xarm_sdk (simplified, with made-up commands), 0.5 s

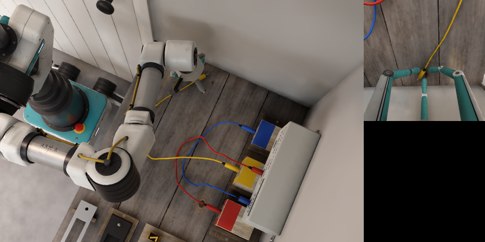R 473 203 32, 10 14 -99, -80 60 0, 29, tips 0 -20 200, 18 10 200, -18 11 199. Base. Camera 610 -214 1508, -8 18 -98, 92 40 0
arm.set_servo_cartesian([473.3, 202.8, 32.1, 179.7, 9.8, -126.8])
arm.set_gripper_position(139)
arm.move_thumb(0.0, -20.4, 199.7)
arm.move_index(18.0, 10.2, 200.0)
arm.move_middle(-18.2, 10.5, 199.3)
base.move(0.0, 0.0, 0.0)

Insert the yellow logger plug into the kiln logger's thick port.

arm.set_servo_cartesian([470.5, 204.0, 9.4, 179.6, 10.0, -126.7])
arm.set_gripper_position(138)
arm.move_thumb(0.0, -20.4, 199.6)
arm.move_index(18.2, 10.2, 199.9)
arm.move_middle(-17.4, 10.3, 199.9)
base.move(-0.1, 0.0, 0.0)
